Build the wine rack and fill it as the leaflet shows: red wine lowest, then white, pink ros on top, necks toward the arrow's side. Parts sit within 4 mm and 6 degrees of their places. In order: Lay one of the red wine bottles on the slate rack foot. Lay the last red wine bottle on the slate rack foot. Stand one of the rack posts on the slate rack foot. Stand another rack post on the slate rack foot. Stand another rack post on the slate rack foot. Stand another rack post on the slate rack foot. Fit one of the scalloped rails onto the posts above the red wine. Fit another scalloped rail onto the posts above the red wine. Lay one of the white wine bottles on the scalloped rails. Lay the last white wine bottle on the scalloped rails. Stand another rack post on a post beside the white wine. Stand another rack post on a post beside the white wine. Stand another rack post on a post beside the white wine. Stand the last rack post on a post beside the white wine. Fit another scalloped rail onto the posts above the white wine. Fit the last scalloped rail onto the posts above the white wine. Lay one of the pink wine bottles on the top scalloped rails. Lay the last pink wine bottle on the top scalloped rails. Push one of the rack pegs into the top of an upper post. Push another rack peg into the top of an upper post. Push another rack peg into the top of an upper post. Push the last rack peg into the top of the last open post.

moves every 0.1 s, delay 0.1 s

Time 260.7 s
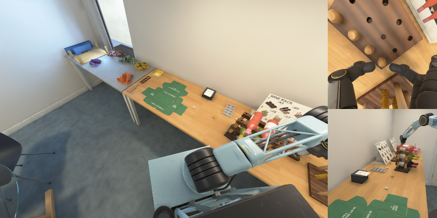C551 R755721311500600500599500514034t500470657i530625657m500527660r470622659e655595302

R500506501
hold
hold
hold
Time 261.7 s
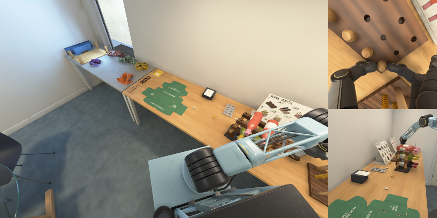C551 R755724311500600501599499514023t500475658i530625657m500522660r470621660e655598302

Rt500517491i500493506m500475485r500495504
Rt500516492i500493506m500477487r500493506
Rt500516492i500492506m500476486r500492506
Ri500492506r500493505
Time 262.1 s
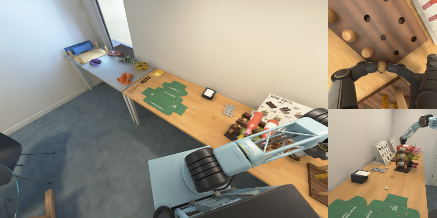C551 R755724311500600501599499514018t500478656i530619662m500519658r470617664e655598302

Ri500492506m500476487r500495504
Rt500514493i500492505
Rm500478488
R499498500t500513494i500497502m500479489r500499500
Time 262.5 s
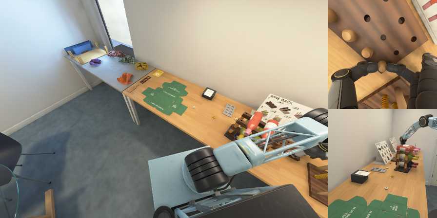C551 R755724311500600501599499514017t500478656i530610669m500519658r470608670e655598302

R499490500t500512494i500496502m500480489
R499480500t500512495i500495503m500481490r500498501
R494468502500499500500t500511495i500497502r500495503
R488461505500498500500i500497501r500494503
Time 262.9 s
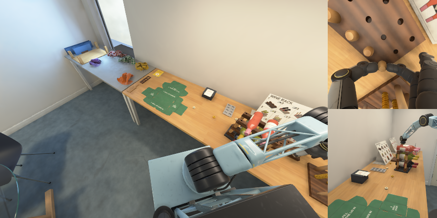C551 R755721311501600501599499514017t500478656i530603673m500519658r470607671e654595302

R479455510500494500500
R472453512499490500500i500499500m500482491r500496502
R468452513499487500500i500497501r500496502
R467452514500486501500i500496502r500496502
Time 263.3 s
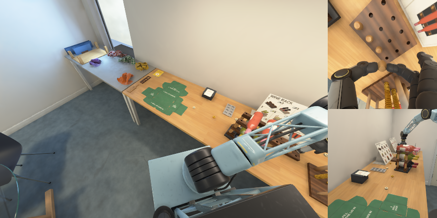C551 R748704314501600501598498522018t500478657i530600674m500519658r470601674e647577304

R468452513500485501500
R468452513500485501500t500510496i500496502r500497501
R467452514500484501500
R467452514499484501500
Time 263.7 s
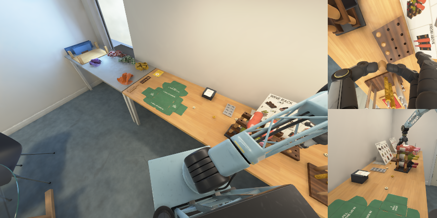C551 R734684320502600501591498542018t500478657i530596676m500519659r470597676e635556305

R465454515499485501500
R463457516500485501500
R460460517500485501500
R458463517500485501500
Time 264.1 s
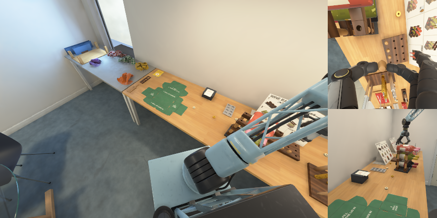C551 R720666326502600501580498561018t500478657i530595677m500519659r470595676e620540304

R454468520500485501500
R452472521499484500500
R450478522499484500500
R448484522500485501500
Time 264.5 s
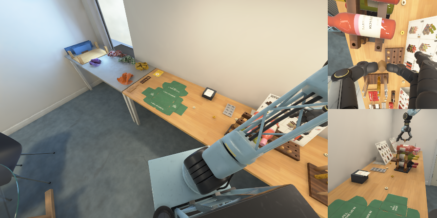C551 R702652334502600501564498576018t500478657i530595677m500519659r470595676e604526302

R446491523500485501500
R446495523500485501500
R445497524499485500500
R446499523500485500500
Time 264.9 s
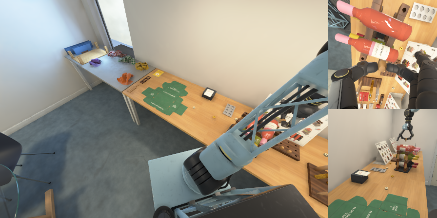C551 R680648343502600501546498589018t500478657i530595677m500519659r470595676e590518300

R446501523500485501500
R447503522500485501500
R448508523500487500500
R450514521500489500500
